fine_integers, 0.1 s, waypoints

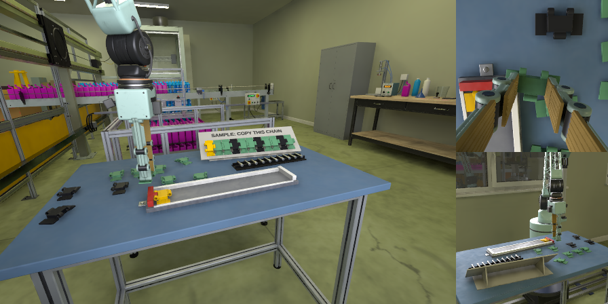R 511 -249 76, 3 2 -100, 98 -17 2, 41. Camera -152 -304 324, 91 -29 -31, -31 -95 -3
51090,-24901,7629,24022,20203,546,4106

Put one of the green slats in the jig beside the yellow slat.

48420,-27541,7493,23408,20907,68,3033
